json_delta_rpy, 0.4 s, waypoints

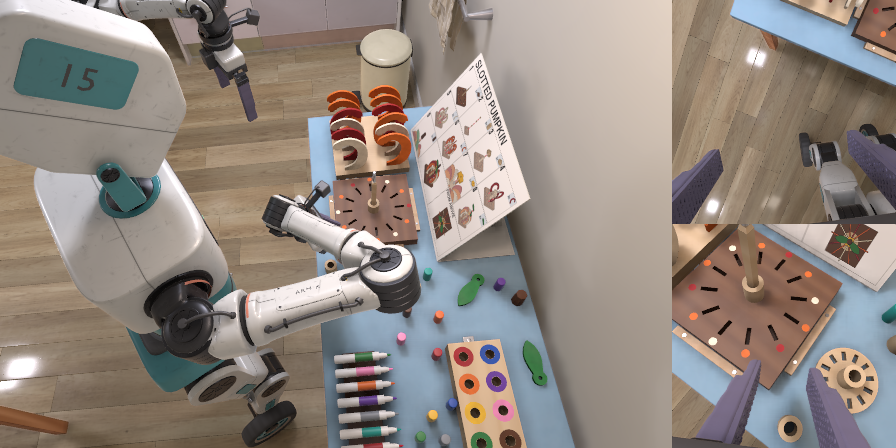R 409 -89 113, 50 -2 -86, -5 -100 0, 47. L 371 280 298, 0 -1 -100, 1 -100 1, 128. Base. Camera 136 -567 1138, 24 43 -87, 82 -56 -6

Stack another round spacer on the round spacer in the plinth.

{"right": {"position": {"x": -51.6, "y": -18.5, "z": -47.5}, "rotation": {"roll": -0.2, "pitch": 0.1, "yaw": -1.1}}, "left": {"position": {"x": 0.1, "y": 0.0, "z": 0.0}}, "base": {"forward": -0.1, "left": 0.0, "turn_left": 0.0}}
